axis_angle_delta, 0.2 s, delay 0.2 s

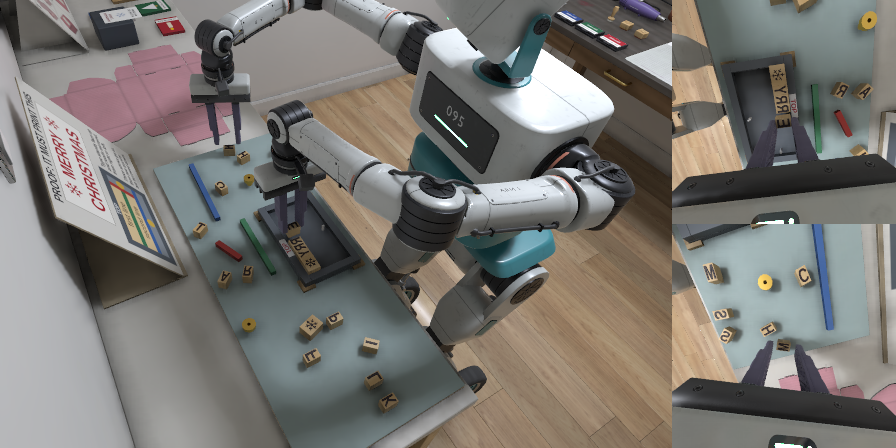R 454 -417 864, 0 0 -100, 93 -36 0, 40. L 427 -93 872, 0 0 -100, 100 6 0, 27. Base. Camera 692 503 1626, -35 -56 -75, -88 47 7

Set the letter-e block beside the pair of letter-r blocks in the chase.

right position: 0.0 0.0 -0.1
left position: 0.0 0.0 -0.6; rotation: -0.11 -0.07 -0.99 0.4; gripper: 2.3
base: 0.0 0.0 0.0
